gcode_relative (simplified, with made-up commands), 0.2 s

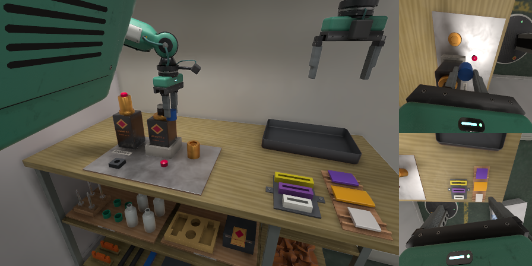R 462 -518 1141, 0 0 -100, 0 -100 0, 110. L 556 -66 997, -1 0 -100, -96 29 1, 35. Base. Camera -83 -240 1223, 90 11 -42, 12 -99 -1

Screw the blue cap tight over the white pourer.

T2 G91 G1 X26.4 Y22.4 Z30.9 A0.4 B-0.2 C7.3 S29.5
